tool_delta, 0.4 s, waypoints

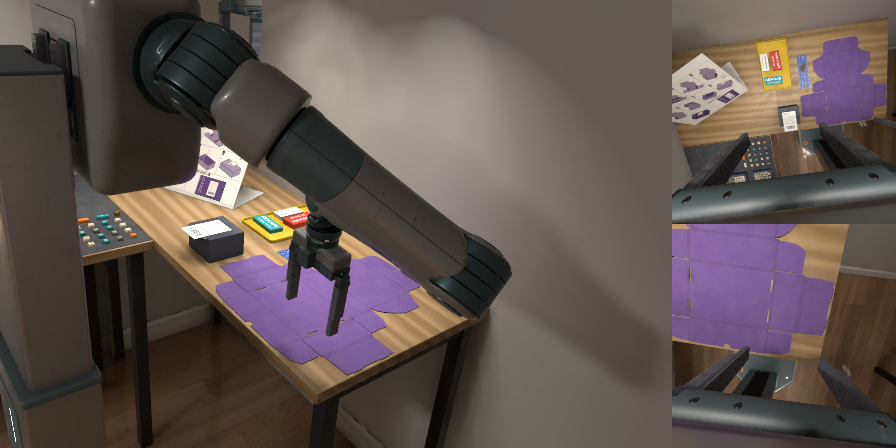R 13 644 966, -5 100 5, 64 7 -76, 125. L -226 247 1472, 0 100 0, 64 0 -77, 128. Base. Camera 766, 4 42 91, 100 -10 0

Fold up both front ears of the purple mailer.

R500495570500501500438 L467546603499500500432 B500500500
